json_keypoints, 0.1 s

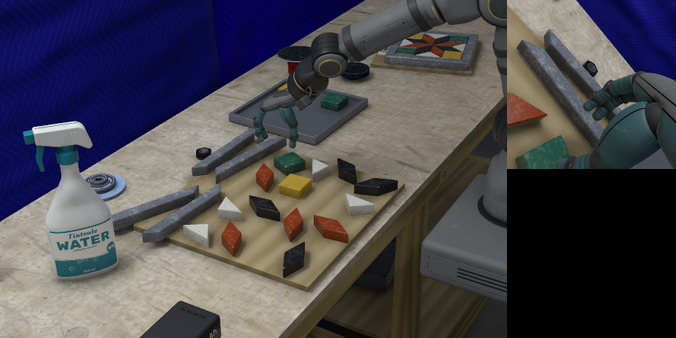R 498 142 75, 1 0 -100, 100 1 1, 53, tips 13 6 104, 20 72 105, 5 72 105. Base. Camera -267 1331 802, 50 -72 -49, -83 -55 -4
{"arm": {"points": [497.2, 142.9, 195.1, 461.2, 142.0, 74.9, 534.6, 142.9, 75.3], "thumb": [12.9, 5.9, 104.4], "index": [20.5, 72.0, 105.3], "middle": [5.4, 71.9, 105.3]}, "base": [0.0, 0.0, 0.000]}

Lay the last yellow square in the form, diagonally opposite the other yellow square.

{"arm": {"points": [459.3, 184.9, 190.5, 422.0, 183.9, 70.6, 496.0, 185.4, 70.4], "thumb": [13.0, 6.1, 104.4], "index": [20.5, 72.2, 105.3], "middle": [5.4, 72.1, 105.3]}}
